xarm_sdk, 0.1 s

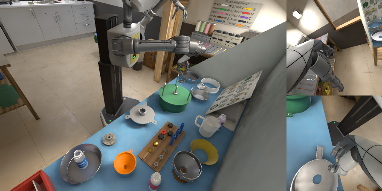R 550 120 865, 34 12 -93, -88 -31 -36, 28, tips 15 28 134, 26 73 135, 7 73 135, -11 43 71. L 385 555 1197, 0 0 -100, -100 0 0, 104, tips 9 10 133, 25 -112 135, 7 -113 135, -11 -113 131. Base. Camera 473 -1026 1464, -18 74 -65, 95 29 7
right.set_servo_cartesian([549.6, 120.2, 864.8, -159.1, 0.1, -70.3])
right.set_gripper_position(233)
right.move_thumb(14.9, 28.3, 133.9)
right.move_index(25.5, 72.8, 135.2)
right.move_middle(6.7, 73.0, 135.5)
right.move_ring(-10.7, 43.3, 71.3)
left.set_servo_cartesian([385.1, 555.5, 1196.5, 179.9, -0.1, -90.0])
left.set_gripper_position(850)
left.move_thumb(8.8, 9.9, 133.1)
left.move_index(24.9, -112.4, 134.9)
left.move_middle(6.5, -112.6, 135.3)
left.move_ring(-11.3, -113.3, 131.3)
base.move(0.0, 0.0, 0.0)

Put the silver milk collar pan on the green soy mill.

right.set_servo_cartesian([550.2, 125.5, 860.8, -158.8, 0.2, -70.3])
right.move_thumb(15.0, 28.0, 133.9)
right.move_index(25.5, 73.0, 135.2)
right.move_middle(6.9, 73.2, 135.2)
right.move_ring(-11.3, 43.3, 71.5)
left.set_servo_cartesian([385.2, 555.4, 1196.5, 180.0, -0.1, -90.0])
base.move(0.0, -0.1, 0.0)
